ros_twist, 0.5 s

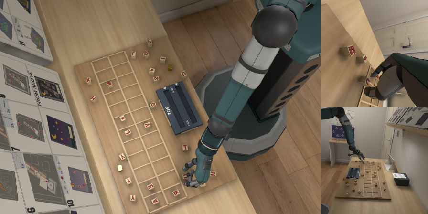R 557 350 53, 51 -16 -84, 31 95 1, 19, tips 15 23 124, 15 70 126, 6 44 74. Base. Camera 753 526 1206, -17 -35 -92, -92 38 2

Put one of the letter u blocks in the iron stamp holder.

twist: {linear: {x: -0.002, y: -0.002, z: 0.018}, angular: {x: 0.50, y: 0.73, z: -0.98}}
gripper: {position: 0.019}
thumb: {thumb_x: 0.000, thumb_y: 0.000, thumb_z: 0.000}
index: {index_x: 0.000, index_y: 0.000, index_z: 0.000}
middle: {middle_x: 0.000, middle_y: 0.000, middle_z: 0.000}
cmd_vel: {linear: {x: 0.000, y: 0.000}, angular: {z: 0.000}}
